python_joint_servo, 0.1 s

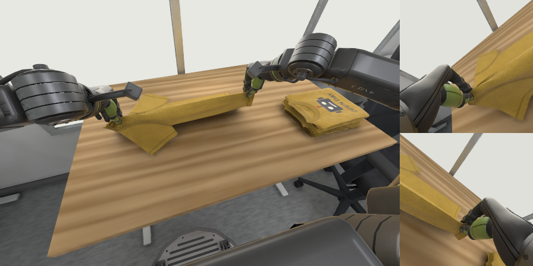R joints 106 74 -91 125 -117 68 -126, 480 -288 137, 20 0 -98, 98 3 20, 0, tips 16 40 125, 21 53 126, 6 51 125, -13 47 121, -27 49 109. L joints 102 44 -87 128 55 -91 85, 464 126 135, 20 2 -98, -98 -3 -20, 0, tips 16 -37 126, 21 -53 126, 7 -52 126, -13 -47 122, -28 -49 109. Torso joints 252. Base. Head -15 49. Camera 96 -21 437, 63 -17 -76, -25 -97 0
right.servo_j([1.842, 1.294, -1.588, 2.175, -2.040, 1.186, -2.202])
right.gripper.move(0.000)
right.move_thumb(0.016, 0.040, 0.125)
right.move_index(0.021, 0.053, 0.126)
right.move_middle(0.006, 0.051, 0.125)
right.move_ring(-0.013, 0.047, 0.121)
right.move_little(-0.027, 0.049, 0.109)
left.servo_j([1.789, 0.762, -1.521, 2.239, 0.967, -1.582, 1.484])
left.gripper.move(0.000)
left.move_thumb(0.016, -0.037, 0.126)
left.move_index(0.021, -0.053, 0.126)
left.move_middle(0.007, -0.052, 0.126)
left.move_ring(-0.013, -0.047, 0.122)
left.move_little(-0.028, -0.049, 0.109)
torso.move(0.252)
base.move(0.000, 0.000, 0.000)
head.move(-0.256, 0.858)

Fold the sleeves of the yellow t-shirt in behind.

right.servo_j([1.843, 1.296, -1.587, 2.176, -2.042, 1.185, -2.203])
right.move_thumb(0.020, 0.079, 0.104)
right.move_index(0.019, 0.029, 0.115)
right.move_middle(0.005, 0.041, 0.120)
right.move_ring(-0.012, 0.047, 0.121)
right.move_little(-0.027, 0.050, 0.109)
left.servo_j([1.792, 0.761, -1.518, 2.237, 0.971, -1.584, 1.483])
left.move_thumb(0.021, -0.078, 0.104)
left.move_index(0.019, -0.029, 0.115)
left.move_middle(0.005, -0.040, 0.119)
left.move_ring(-0.012, -0.048, 0.122)
left.move_little(-0.028, -0.050, 0.109)
